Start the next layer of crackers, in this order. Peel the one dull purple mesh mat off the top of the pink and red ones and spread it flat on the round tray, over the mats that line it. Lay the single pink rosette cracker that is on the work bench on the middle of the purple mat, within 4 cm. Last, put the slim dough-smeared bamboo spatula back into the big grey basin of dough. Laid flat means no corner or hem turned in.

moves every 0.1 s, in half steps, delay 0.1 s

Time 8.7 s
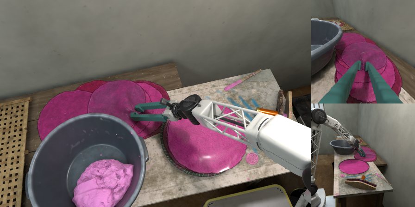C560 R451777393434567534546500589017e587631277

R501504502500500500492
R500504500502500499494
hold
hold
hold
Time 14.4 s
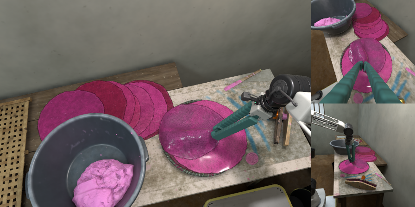C560 R550756350459591509539509592002e620628219

R531534486513502512500
R529530487514502514500
R530532489512502515500
R526534490511502513500
R522536491511502511500
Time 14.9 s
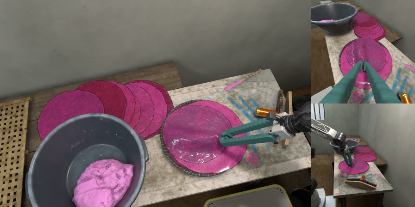C560 R557763347447583518539504592002e615630208

R521534492511502511500
R519534493511500511500
R519532493508500510500
R515526494505500507500
hold
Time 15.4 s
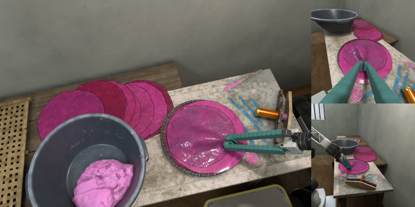C560 R562772345437573527540500592002e607631207

hold
hold
hold
R499506498
R499508498500500500540
